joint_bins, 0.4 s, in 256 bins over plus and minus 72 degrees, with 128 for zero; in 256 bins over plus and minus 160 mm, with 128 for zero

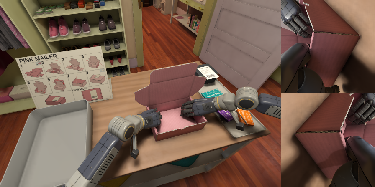R joints 60 71 -99 106 76 -41 -61, 494 -126 22, 57 -2 -82, -5 100 -6, 91, tips 15 -1 124, 21 111 122, 4 99 126, -13 97 122, -28 94 107. L joints 65 55 -93 110 66 -49 -63, 482 109 25, 60 -3 -80, 2 100 -2, 40, tips 15 -20 124, 21 -75 125, 4 -74 125, -12 -75 122, -28 -77 109. Torso joints 509. Base. Camera 154 184 584, 68 -8 -73, -18 -98 -5

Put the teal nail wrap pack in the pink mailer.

122 135 140 122 153 112 130 212 128 128 128 127 115 133 128 123 127 129 124 128 128 127 129 120 130 129 130 114 121 141 105 128 128 128 128 128 128 128 128 128 128 128 128 128 128 128 129 128 128 128
